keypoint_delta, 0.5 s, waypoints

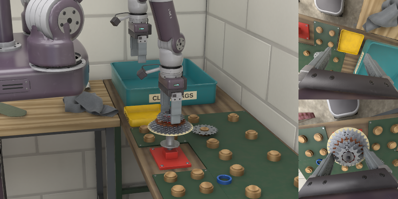R 65 525 1369, 0 100 0, -29 0 96, 84. L -39 422 1681, 0 100 0, -28 0 96, 94. Base. Camera 670, 0 33 94, 100 0 0

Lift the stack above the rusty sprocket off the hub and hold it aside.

R500484500497500511504500488 L500500500499500500500500500 B500500500
